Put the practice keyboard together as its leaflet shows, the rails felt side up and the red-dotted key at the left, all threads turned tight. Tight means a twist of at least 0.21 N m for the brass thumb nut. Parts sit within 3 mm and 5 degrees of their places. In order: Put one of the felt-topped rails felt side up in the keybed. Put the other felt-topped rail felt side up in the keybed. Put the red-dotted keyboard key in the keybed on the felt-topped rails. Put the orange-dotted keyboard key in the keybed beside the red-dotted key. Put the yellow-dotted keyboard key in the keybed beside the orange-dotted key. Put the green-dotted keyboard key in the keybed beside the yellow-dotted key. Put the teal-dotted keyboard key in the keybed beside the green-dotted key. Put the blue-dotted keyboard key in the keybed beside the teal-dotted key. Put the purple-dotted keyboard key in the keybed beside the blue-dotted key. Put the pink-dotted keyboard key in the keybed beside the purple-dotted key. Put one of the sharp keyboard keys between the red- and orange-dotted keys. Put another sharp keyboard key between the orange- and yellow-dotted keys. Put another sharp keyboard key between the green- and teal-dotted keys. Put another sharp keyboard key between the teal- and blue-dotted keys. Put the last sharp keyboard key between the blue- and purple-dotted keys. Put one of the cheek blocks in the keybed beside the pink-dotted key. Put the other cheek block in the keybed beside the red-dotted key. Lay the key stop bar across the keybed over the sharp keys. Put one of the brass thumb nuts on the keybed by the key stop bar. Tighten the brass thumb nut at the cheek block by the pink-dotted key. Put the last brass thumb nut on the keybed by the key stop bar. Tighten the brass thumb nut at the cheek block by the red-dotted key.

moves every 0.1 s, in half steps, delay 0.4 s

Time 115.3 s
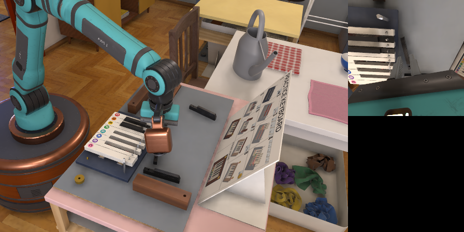C540 R500669423500600500600500491019

R500516500500502498500
R500528500
R498532502
R498528502498500500500
R498522502
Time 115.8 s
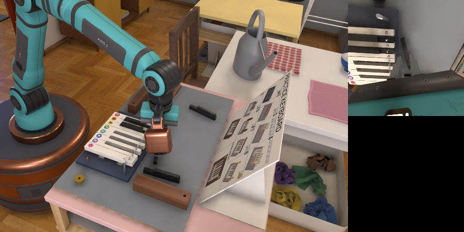C540 R500671423500600500600500491019

hold
hold
hold
hold
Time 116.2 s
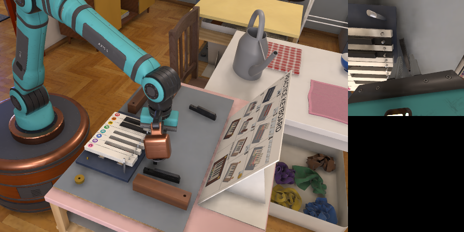C540 R500675423500600500600500491019

R498498502500500500481
hold
hold
hold
R500490502
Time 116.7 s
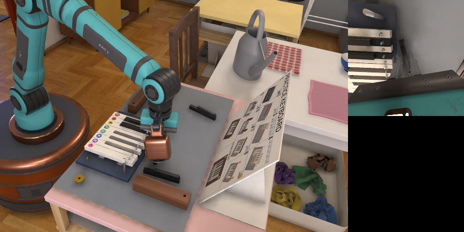C540 R500676423500600500600500491016

R500476502
R498448502
R496416501500496500500
R488404502500486500500
R478416503500470500500
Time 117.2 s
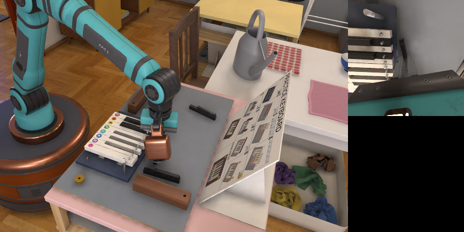C540 R501674423500600500600500491009

R464442506500448500500
R449466508500426500500
R435482510500406500500
R427490512500396500500
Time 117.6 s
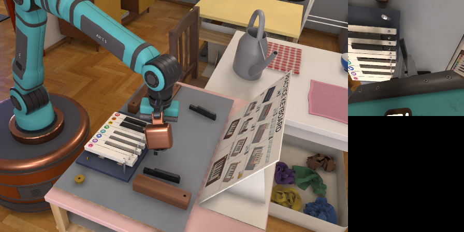C540 R499662423500600500600500498009

R425496512500392500500
R425502512500392500500
R433506511500402500500
R445506509500420500500
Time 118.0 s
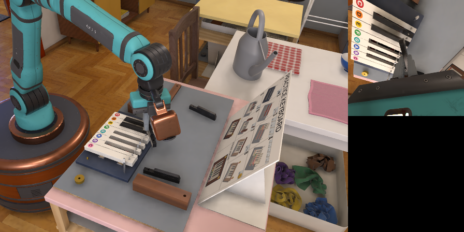C540 R490658424500600500589500545009

R461510506500444500500
R476516504500466500500
R488518502
R494516503
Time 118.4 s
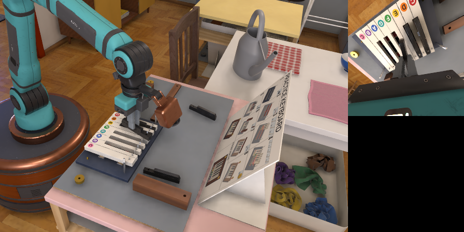C540 R478659426500600500550500586009

R498510502500498500500
hold
hold
hold
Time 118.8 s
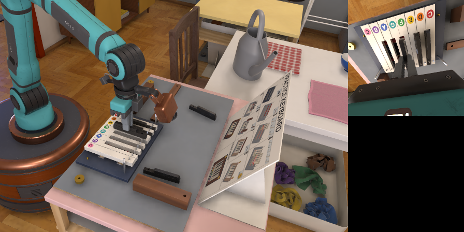C540 R476662426500600500537500593009

hold
R498498502
R498500502
R498504502
R498508500
R500510500
R500512502
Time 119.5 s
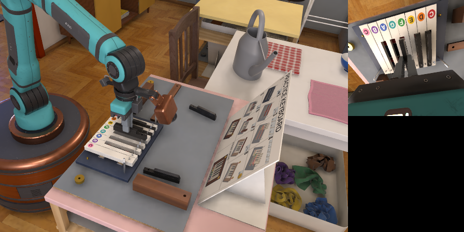C540 R475663426500600500536500593009

R500510502
R498510502
R498510502
R498512502
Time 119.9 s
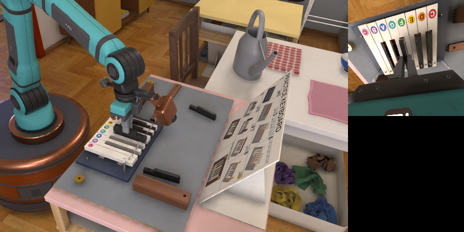C540 R476665426500600500537500593009

R498512502
R498510502
R498510502
R498508502
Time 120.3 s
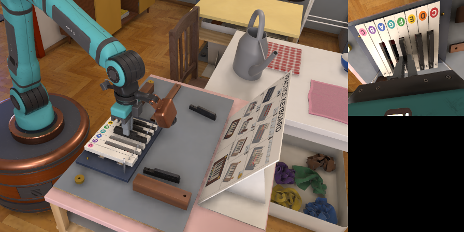C540 R476667426500600500537500593009

R500506502
hold
hold
hold
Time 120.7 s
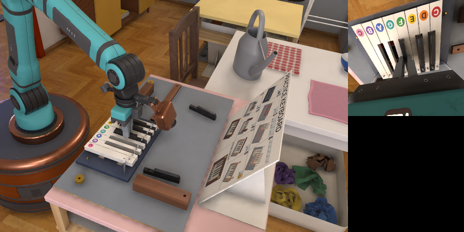C540 R475669426500600500537500593009

R498498500500500500510
hold
hold
R498496502
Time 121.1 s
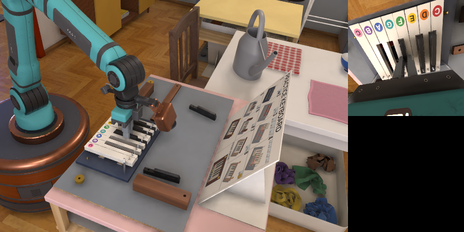C540 R476670426500600500537500593009

hold
hold
R498494502
R500486502
R500478502
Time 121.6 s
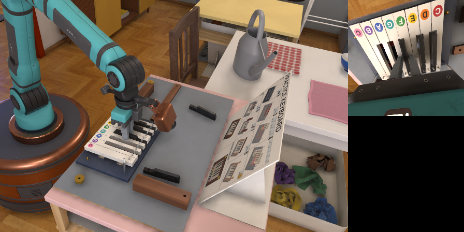C540 R475670426500600500537500593019

R500472502
R504474497
R518476483500498500500
R536480462
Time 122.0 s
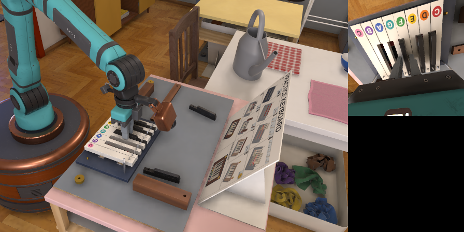C540 R476668426500600500537500593019

R566480431500496500500
R590482405500494500500
R610490387500494500500
R615502380500494500500
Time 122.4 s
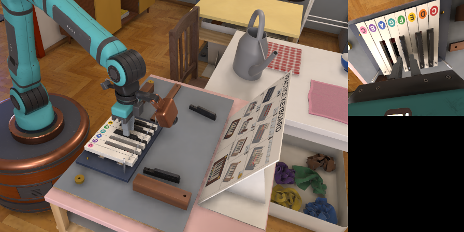C540 R478664424500600500536500593019

R602512393500494500500
R583518414
R554524445
R530526471498498498500
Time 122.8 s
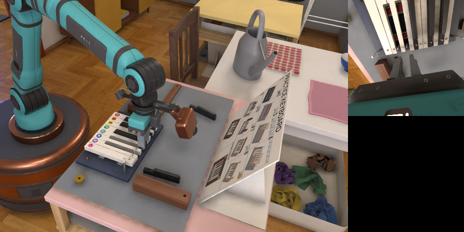C540 R497663404500600500533500595019

R512524488
R504514497
R500508500
R500502502500500500500
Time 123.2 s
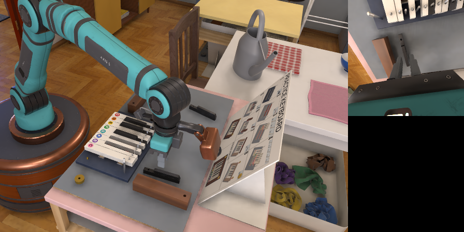C540 R506667395500600501531500595019

hold
hold
hold
R498506502
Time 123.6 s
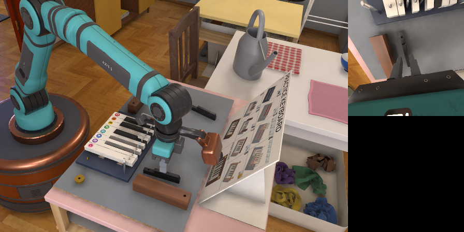C540 R506669394500600500531500595019

R498516502
R500528502
R501532504
R501528504
R499520504
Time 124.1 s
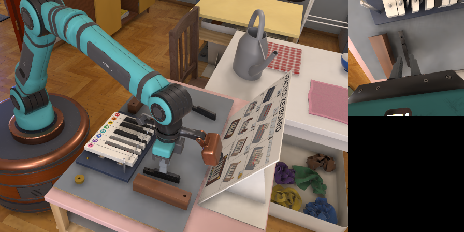C540 R506670394500600500531500595019

hold
hold
hold
hold
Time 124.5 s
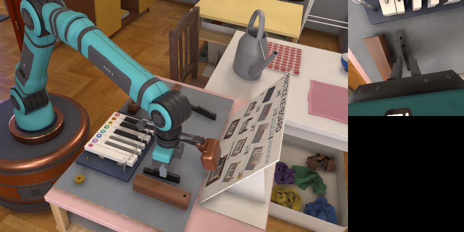C540 R506675394500600500531500595019

R500498502500498500481
hold
hold
hold
R498490502
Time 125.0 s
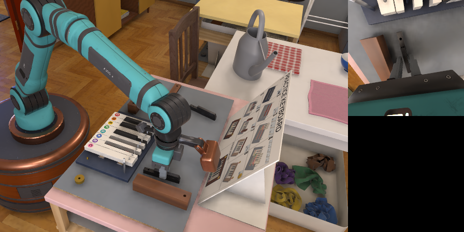C540 R506676394500600500530500595019

R498476502500502500500
R495448505500512500500
R489414510500530500500
R479402518498554500500
R470412525498582500500
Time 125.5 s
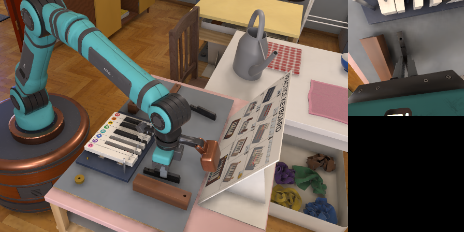C540 R506675394500600500530500595009

R460438531500602500500
R457462535500614500500
R455478536500618500500
R455486538500620502500
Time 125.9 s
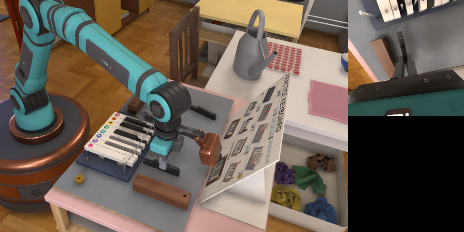C540 R504663396500600500548500588009

R455490536500620502500
R457492535500620502500
R457494535500620500500
R455496538498622500500
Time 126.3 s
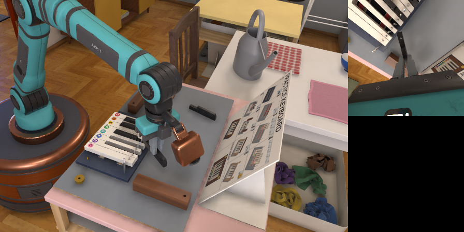C540 R496657402500600500594499533009

R455498538500622500500
R455500538500622502500
R457502535500620502500
R455504536500620502500
